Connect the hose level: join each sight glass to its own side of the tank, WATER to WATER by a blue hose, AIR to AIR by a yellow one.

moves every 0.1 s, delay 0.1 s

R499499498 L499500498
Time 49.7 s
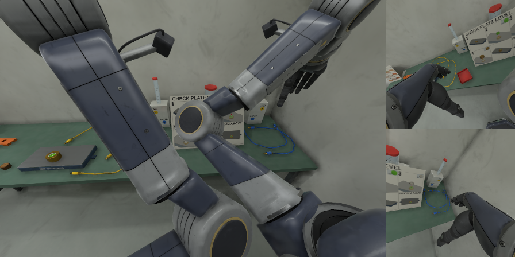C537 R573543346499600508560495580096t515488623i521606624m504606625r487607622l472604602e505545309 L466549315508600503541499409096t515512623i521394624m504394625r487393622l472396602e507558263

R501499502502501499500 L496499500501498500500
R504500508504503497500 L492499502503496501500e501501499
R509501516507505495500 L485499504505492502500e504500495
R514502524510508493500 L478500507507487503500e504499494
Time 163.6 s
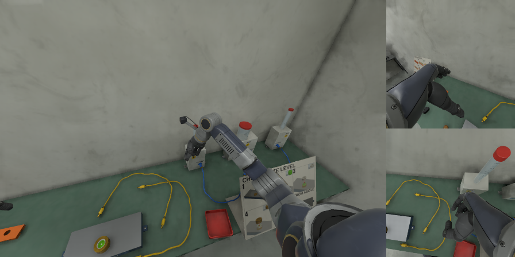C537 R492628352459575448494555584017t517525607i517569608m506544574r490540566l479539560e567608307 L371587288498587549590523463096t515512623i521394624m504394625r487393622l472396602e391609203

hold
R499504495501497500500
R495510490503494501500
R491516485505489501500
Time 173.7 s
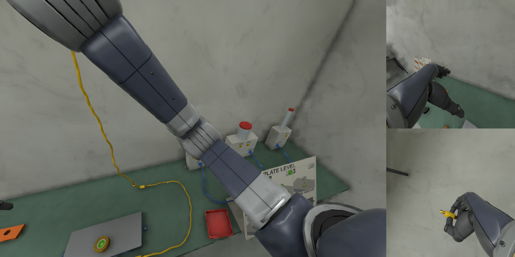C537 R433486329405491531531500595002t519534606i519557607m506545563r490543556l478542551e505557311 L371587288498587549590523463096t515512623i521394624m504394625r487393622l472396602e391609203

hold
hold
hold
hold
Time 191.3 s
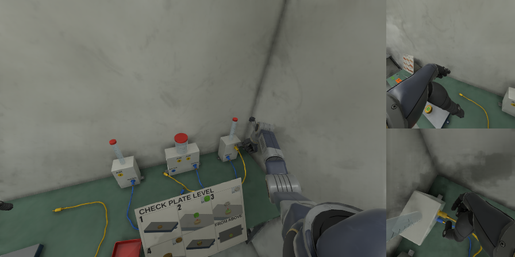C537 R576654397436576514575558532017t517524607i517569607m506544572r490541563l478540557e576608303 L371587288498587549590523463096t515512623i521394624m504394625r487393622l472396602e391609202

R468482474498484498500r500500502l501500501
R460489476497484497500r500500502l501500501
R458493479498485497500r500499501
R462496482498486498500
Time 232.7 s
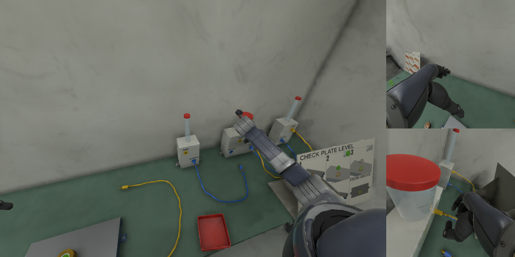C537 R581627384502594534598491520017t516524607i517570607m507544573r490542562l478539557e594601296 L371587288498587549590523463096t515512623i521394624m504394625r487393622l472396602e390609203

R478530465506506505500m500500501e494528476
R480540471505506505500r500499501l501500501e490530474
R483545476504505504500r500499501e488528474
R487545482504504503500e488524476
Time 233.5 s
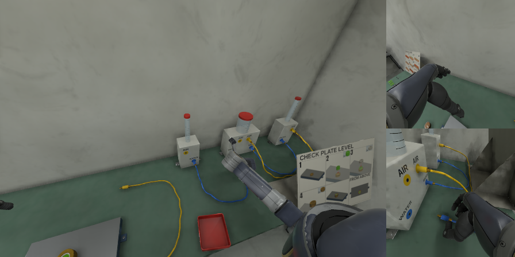C537 R568655364498589546600499506017t516524607i517569607m507544574r490540566l479539560e588621277 L371587288498587549590523463096t515512623i521394624m504394625r487393622l472396602e390609203

hold
R500499499
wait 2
R503509502
R504518505501499501500
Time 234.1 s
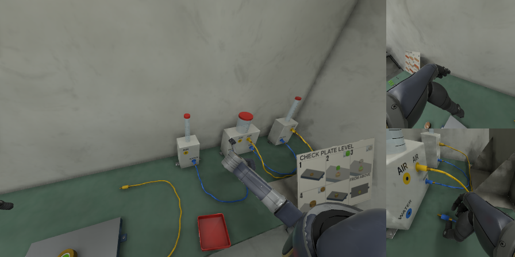C537 R568655364498589546600499506017t516524607i517569607m507544574r490540566l479539560e588621276 L371587288498587549590523463096t515512623i521394624m504394625r487393622l472396602e390609203

R504522505
R504521503501499500500t501504499i500496500e499502498
R502517501t501505499i500495500
R501510500
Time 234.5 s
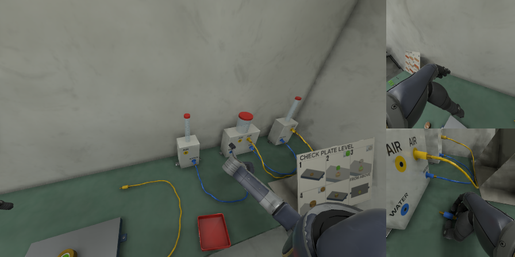C537 R570665366497588547600500508014t517526606i517567607m507544574r490540566l479539560e587622275 L371587288498587549590523463096t515512623i521394624m504394625r487393622l472396602e390609203

R500504499i501495500
R500502499t500501500i500495500
Rt500502500
Rt500503500i501496500
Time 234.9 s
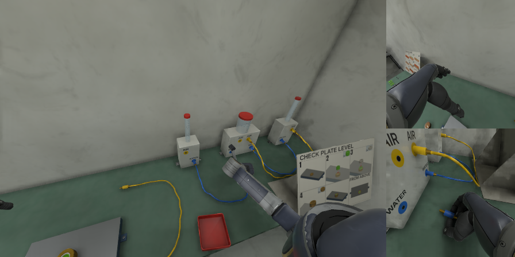C537 R570666367497588547600500508008t518530606i518561607m507544574r490540566l479539560e586623275 L371587288498587549590523463096t515512623i521394624m504394625r487393622l472396602e390609203

Rt500504500i501495500
Ri500501500
Rt500503499i500497499
Rt501511495i502489494m500500498r500500498l500500498
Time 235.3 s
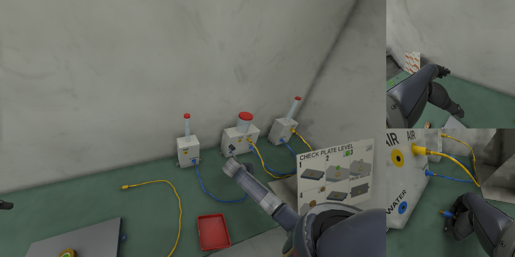C537 R570666366496588547600500508004t518532606i518560608m507544574r490540566l479539560e586623275 L371587288498587549590523463096t515512623i521394624m504394625r487393622l472396602e390609203

Rt502518490i504482489m500500497r500500497l501500497
Rt502520488i504481487m500500497r500500497
R500499500t502521488i504480488m500500497r500500497l501501497
R500491499i504481488m500500497r500500497
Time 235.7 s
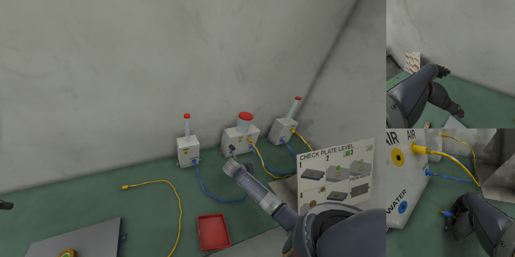C537 R570667366496588547600500508001t518534605i519557606m507544571r490540563l479539557e586623274 L371587288498587549590523463096t515512623i521394624m504394625r487393622l472396602e390609203

R500480499500499500500t502519489i504482489m500500497r500500497l500500498
R500465499499497500500t502515492i503485491m500500497r500501497l500500498e509491508
R498456500498495500500t501510495i502489494m500500497l500500498e512486512
R496466500496493499500m500500497r500501497l500501498
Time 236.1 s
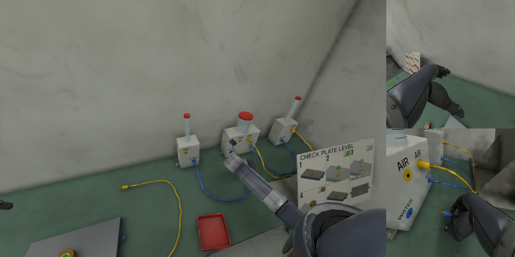C537 R569655366495589546599500511001t518534606i519557607m507544567r490541559l479540554e588621276 L371587288498587549590523463096t515512623i521394624m504394625r487393622l472396602e390609203

R493484501495490499500t501513493i502487493m500500497l500501498
R492506505495489499500t501512493i502488493r500501498l500501498
R493521508496490499500t501509495i500490495m500501498
R494521509498494500500r500501499l500501499
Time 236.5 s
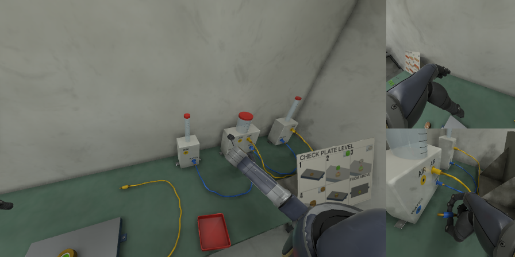C537 R566652368490592538597500525000t516534606i527556607m507544563r490542556l478541551e591617279 L371587288498587549590523463096t515512623i521394624m504394625r487393622l472396602e390609203

R496513509499497500500t504512494i495489494r499501499e498498507
R498506505t503511494i499489493e500497506
Rt503509495i501490494r500501500
hold
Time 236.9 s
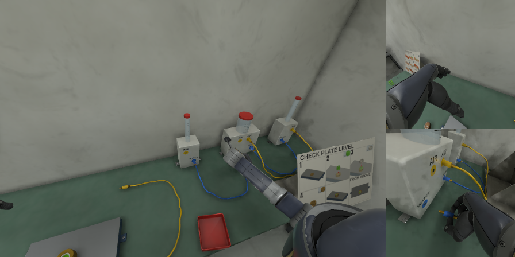C537 R564657371489593536596500530002t518534606i518558608m507545562r490543555l478542551e590617281 L371587288498587549590523463096t515512623i521394624m504394625r487393622l472396602e390609203

hold
R499499502
R498499507
R497499513500499500500
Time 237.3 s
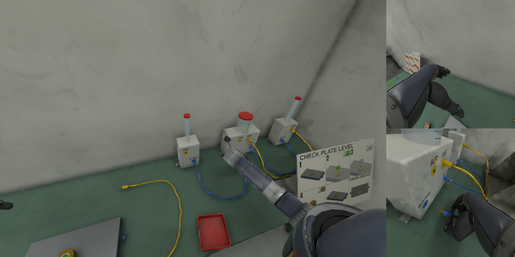C537 R564657372489593536596500530002t519534606i519558608m507545562r490543556l478542551e590617282 L371587288498587549590523463096t515512623i521394624m504394625r487393622l472396602e390609203

R497499517
R497499516
R497499513
R497499510501500500500
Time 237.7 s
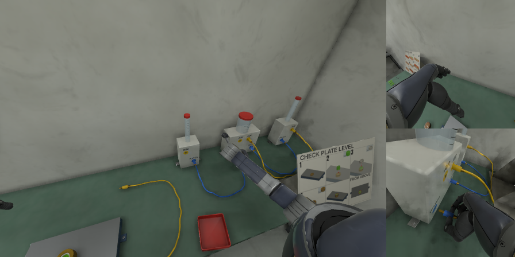C537 R562657379489593536595500530002t519534606i519558608m507545562r490543556l478542551e587615287 L371587288498587549590523463096t515512623i521394624m504394625r487393622l472396602e390609203

R498499507
R499499504
R500499502e501496504
hold
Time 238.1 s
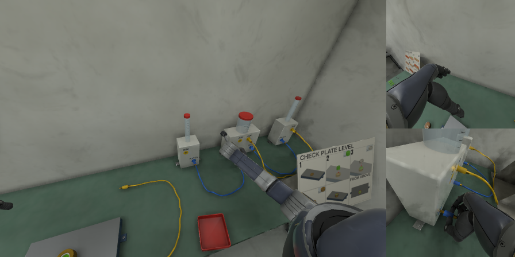C537 R561657382489592536595500530002t519534606i519558608m507545562r490543556l478542551e586614290 L371587288498587549590523463096t515512623i521394624m504394625r487393622l472396602e390609203

Rt501511495
Rt501513493i502487492
Rt501515492i502485491
Rt502511495i502489494
R499499502t501509496i501490495
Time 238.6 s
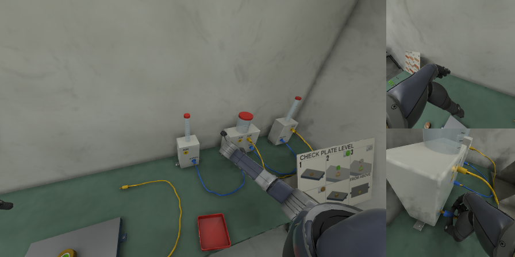C537 R561657382489592537595500530002t518534606i519558608m507545562r490543556l478542551e586613291 L371587288498587549590523463096t515512623i521394624m504394625r487393622l472396602e390609203

R497499506t502512494i501488493
R495499509t502514492i502486491
R494499510t503516491i504484490
R493498510t503518490i503483489
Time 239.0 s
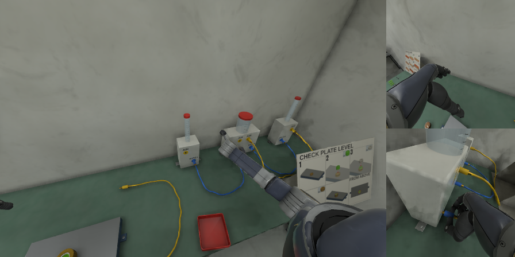C537 R561657384489593536595500530002t517534606i519558607m507545562r490543556l478542551e585612293 L371587288498587549590523463096t515512623i521394624m504394625r487393622l472396602e390609203

R492498510t504520489i504481488
R493499508t505521488i505480487
R495499506t504520488
R498499503
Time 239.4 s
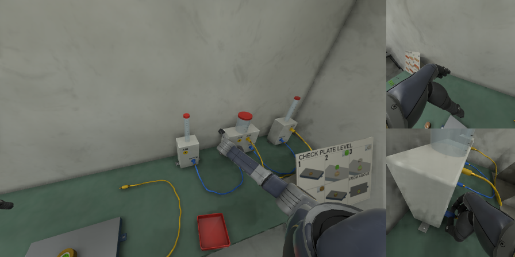C537 R559657386489593536596500529001t516535605i518558607m507545562r490543556l478542551e583612296 L370587289498587549590523463096t515512623i521394624m504394625r487393622l472396602e390609204

R500499500
R500499500500498500500
hold
hold
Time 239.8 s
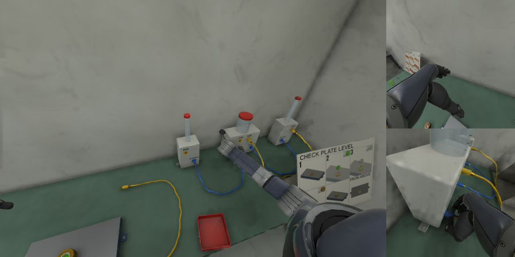C537 R560657385489592537595500530001t517535605i518558607m507545562r490543556l478542551e584612293 L371587289498587549590523463096t515512623i521394624m504394625r487393622l472396602e390609203

R499499498
R500499496t502516491i503484490
R500500498t500506497i501494497
R499500499t499499500i499500500
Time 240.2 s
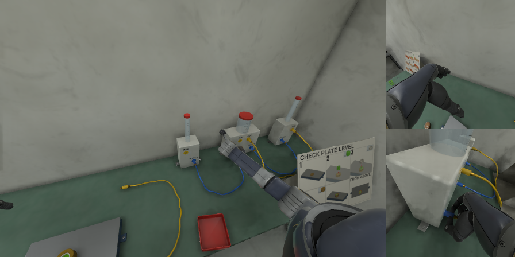C537 R560657385488592537595500531001t518535606i519558607m507545562r490543556l478542551e585613292 L371587288498587549590523463096t515512623i521394624m504394625r487393622l472396602e390609203

R499499500t499498500i499501500
Rt500497500i500502500
Rt500496499i500503499
R500498498t500491501i499510499m500499505r500498504l501498503
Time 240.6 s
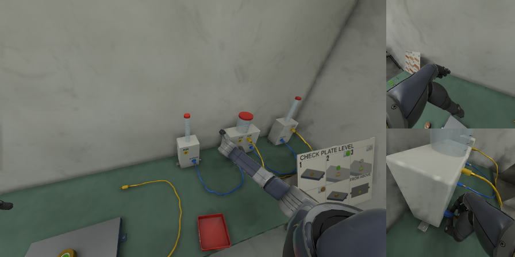C537 R560657385488592536595500531005t517532606i518560608m507545562r490543556l478542551e584613293 L371587288498587549590523463096t515512623i521394624m504394625r487393622l472396602e390609203

R500492494500498500500t500494501m500498507l500499503e506497498
R498484490500496500500i499505500m500498508r500498507l501498506
R489476483501491500500m500500506r500500504l500499504
R476473477501486501500m499501505r500500504
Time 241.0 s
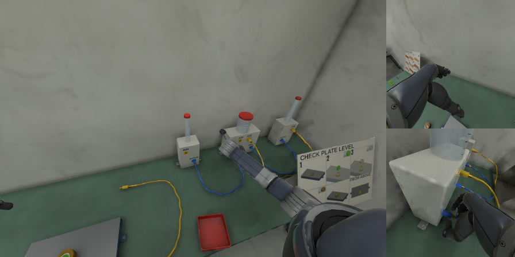C537 R559653383487592536594500534016t517525607i517570607m507543569r490541561l478540554e587612291 L371587288498587549590523463096t515512623i521394624m504394625r487393622l472396602e390609203

R465476476501485501500l500500502e506499495
R458482478500485500500r500500502e501498501
R454488480500485500500r500500502e495500505
R452492482501485501500l501500501e492501507
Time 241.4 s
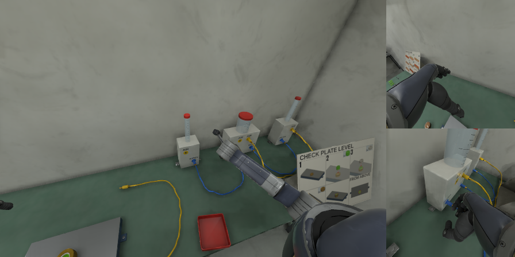C537 R545643373479592534584500554017t517525607i517570607m506544574r490541565l478540558e589612289 L371587288498587549590523463096t515512623i521394624m504394625r487393622l472396602e390609203

R452494483501485501500r500499501e490501509
R452495483500486501500e487500512
R452497484500486501500e484500513
R451498485501486501500e483500514
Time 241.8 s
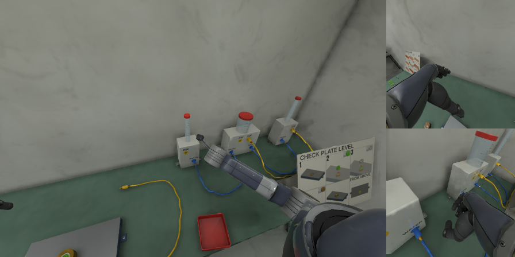C537 R523640365471591529570500571017t517525607i517570607m506544574r490540566l479539559e585612293 L371587288498587549590523463096t515512623i521394624m504394625r487393622l472396602e390609203

R450499485501486501500e481499515
R451499485500487501500e479498515
R452500486500487501500e477497515
R451501486501486501500e476497514
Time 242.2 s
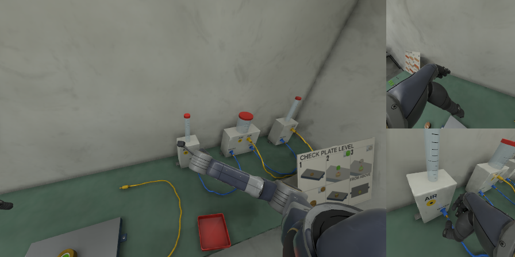C537 R500640358465591522554500584017t517525607i517570607m506544574r490540566l479539559e576612299 L371587288498587549590523463096t515512623i521394624m504394625r487393622l472396602e390609203

R451501486501486501500e475497514
R451501486500487501500e473497513
R451502486500487502500e472495512
R451502487500487502500e472494511
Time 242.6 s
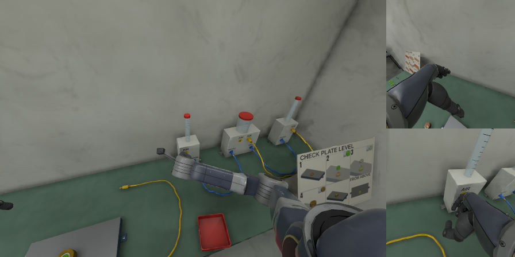C537 R478641352460591515535500594017t517525607i517570607m506544574r490540566l479539559e565611306 L371587288498587549590523463096t515512623i521394624m504394625r487393622l472396602e390609203

R451503487500487501500e470494510
R451504487501487501500e469494508
R452505487501486501500e470493507
R452506487500486502500e469493505
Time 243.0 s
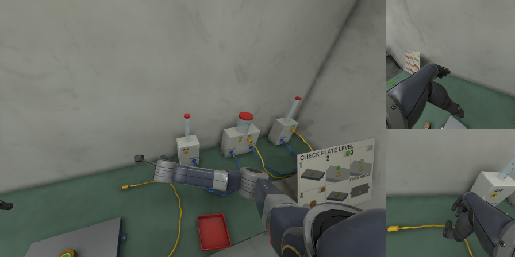C537 R455643346457590507515500599017t517525607i517570607m506544574r490540566l479539559e551608310 L371587288498587549590523463096t515512623i521394624m504394625r487393622l472396602e391609203

R452507487500486502500e468493503
R452509488500486501500e467493500
R454513489500486501500e468493498
R458517489500486502500e471495496
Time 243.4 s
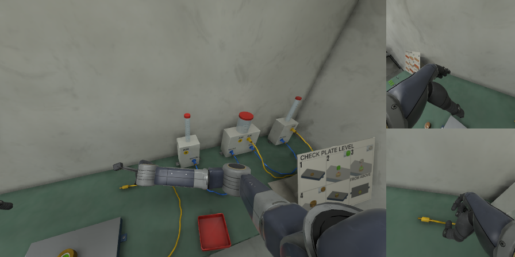C537 R432646340455589497493500600017t517525607i517570607m506544574r490540566l479539559e536604311 L371587288498587549590523463096t515512623i521394624m504394625r487393622l472396602e391609203

R472518493500489502500e481498495
R487515497500493501500
R497508499501496501500
R501502500
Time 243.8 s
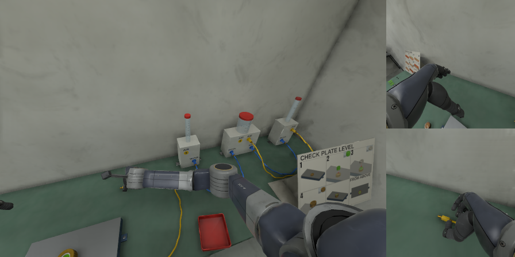C537 R419654336456589489477501597017t517525607i517570607m506544574r490540566l479539559e527603310 L371587288498587549590523463096t515512623i521394624m504394625r487393622l472396602e391609203

hold
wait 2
L501499499
R502499499
R503499500
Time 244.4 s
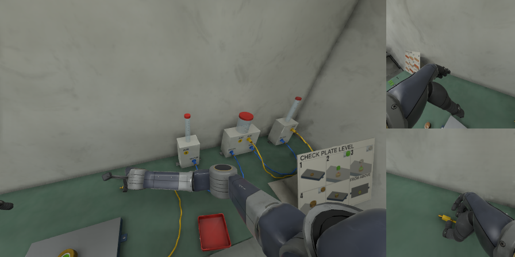C537 R419655336455589489475500597017t517525607i517570607m506544574r490540566l479539559e527603309 L371587288498587549590523463096t515512623i521394624m504394625r487393622l472396602e391609203

hold
hold
R501499499
hold
R499504499
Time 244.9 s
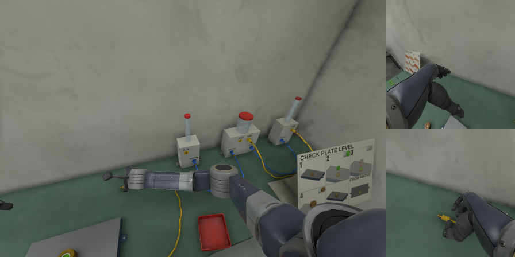C537 R419655336455589489475500597017t517525607i517570607m506544574r490540566l479539559e528604309 L371587288498587549590523463096t515512623i521394624m504394625r487393622l472396602e391609203

R497513500499500501500
R495519501499500502500
R496522501
R498519501500500502500t500505500i500496501
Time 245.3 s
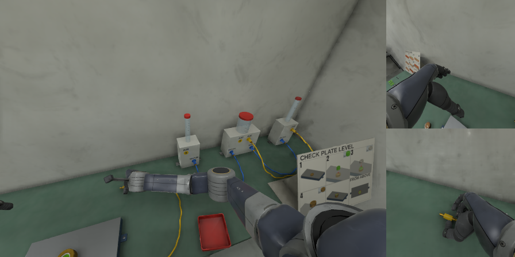C537 R417661337454588488475500597017t517525607i517570607m506544574r490540566l479539559e526605308 L371587288498587549590523463096t515512623i521394624m504394625r487393622l472396602e391609203

R500513500
R501507500i500495500
Ri501494500
Rt500501500
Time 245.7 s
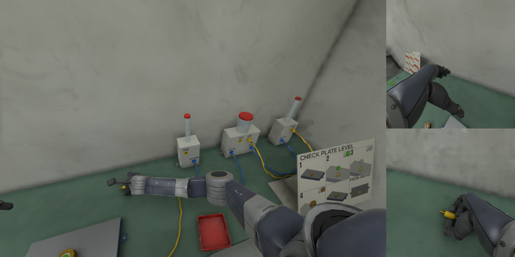C537 R416666337452587488475500597010t517529606i517565608m506544573r490540566l479539559e524607306 L371587288498587549590523463096t515512623i521394624m504394625r487393622l472396602e391609203

Rt500502500i501495500
Rt500503500i501494500
Rt500503500
Rt500501500i500499499
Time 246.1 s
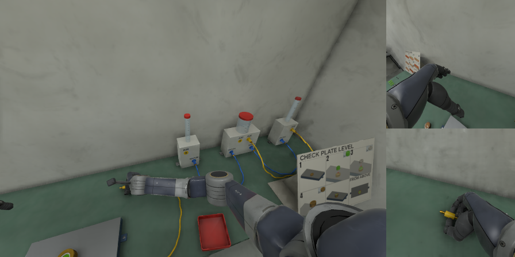C537 R416666337452587488475500597004t518532607i519559609m506544573r490540566l479539559e524607306 L371587288498587549590523463096t515512623i521394624m504394625r487393622l472396602e391609203

Rt500508496i501491495m500500499r500500498l500500499
Rt502517491i503483489m501500497r500500497l500500497
Rt503522486i505479485r500500497
Rt503522487m500500497r500500497l501500498
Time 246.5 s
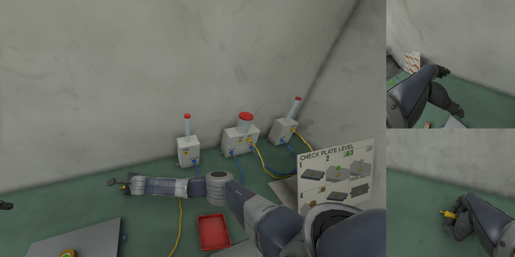C537 R416666337452587488475500597002t518533606i519557607m506544571r490540564l479540557e524607305 L371587288498587549590523463096t515512623i521394624m504394625r487393622l472396602e391609203

R502497498i504480486m500500497r500500497l501501498
R502492498t502521488m500500497r500500497l500501498e501495505
R503481500t502517490i504482489m500500497r500500497l500500498
R505468500500501502500t501513493i502486492m500500497r500500497l500500498
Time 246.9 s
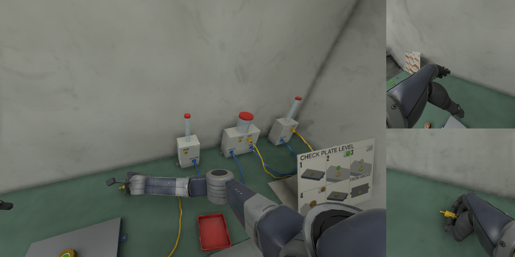C537 R417664337453587488475500597001t518534606i519557607m507544567r490540560l479540554e525606306 L371587288498587549590523463096t515512623i521394624m504394625r487393622l472396602e391609203

R509459499499503504500t501509496i502489495m500500497l500501498
R514453499499504506500t501510495i502488494m500500497r500501498l500501498e520496509
R517451500499505508500t501513493i501486491m500501498e522496509
R518452500499506508500t502515492i500484489l500501499e521497507
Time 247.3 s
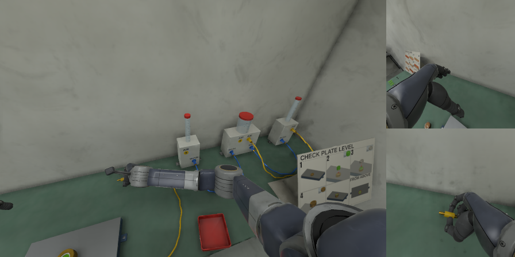C537 R421645337446583490480499598001t517534606i523557609m507544564r491540557l479541552e532605310 L371587288498587549590523463096t515512623i521394624m504394625r487393622l472396602e391609203

R520454500499506507500t503517490i500482487m500501499r499501499e520498505
R523455500499506507500t504519488i503480486e520498504
R527459501499507507500t504521487i505479485r499502499e521500502
R531462503499508507500e522501501
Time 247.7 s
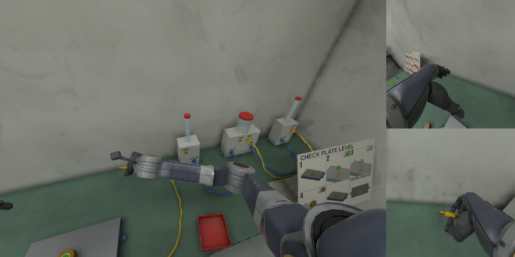C537 R430625337436577494490499599001t517535605i518557608m507545562r490541556l478542551e541604312 L371587288498587549590523463096t515512623i521394624m504394625r487393622l472396602e391609203

R535466504500508506500e524502499
R539470505500509506500e525504497
R542473506500510506500e526505495
R545475507500510505500e527506493
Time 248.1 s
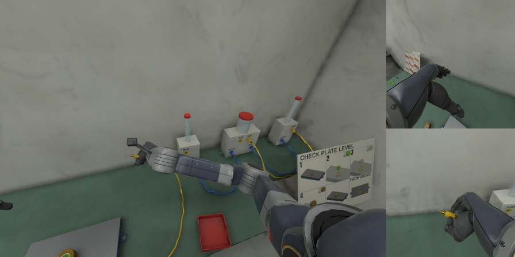C537 R445610340428570504504499600001t517535605i518557608m507545562r490542556l478542551e552605312 L371587288498587549590523463096t515512623i521394624m504394625r487393622l472396602e391609203

R546476507501511505500e527505491
R547477507501511505500e526505490
R547479507500511504500e525505490
R547481508500511504500e523504489
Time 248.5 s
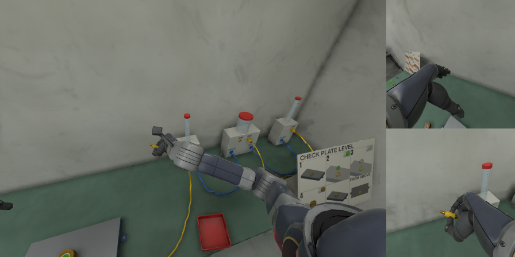C537 R465600344425564517520498598001t517535605i518557608m507545562r490542556l478542551e564608308 L371587288498587549590523463096t515512623i521394624m504394625r487393622l472396602e391609203

R547483508500512503500e522503489
R547486509500512502500e521502489
R547488509500513502500e520502488
R548491509499513501500e519502487
